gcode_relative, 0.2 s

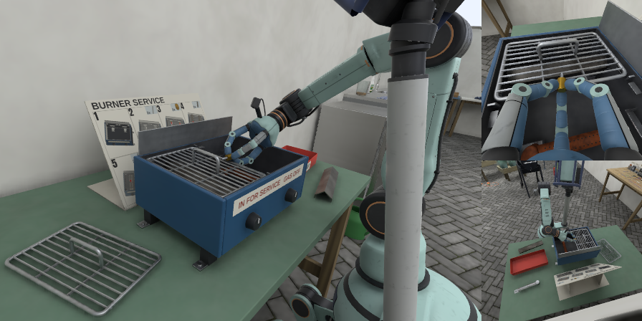R 346 183 933, 18 86 -48, 79 -41 -45, 12, tips 0 -14 145, 12 7 145, -12 7 145. Base. Camera -52 696 1173, 55 -75 -36, -78 -62 10

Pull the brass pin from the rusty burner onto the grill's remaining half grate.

G91 G1 X0.0 Y0.0 Z0.0 A0.0 B0.0 C0.0 S14.9
M100 (thumb) 0.0 -3.7 1.5
M100 (index) 5.0 2.6 2.0
M100 (middle) -4.8 2.0 2.1
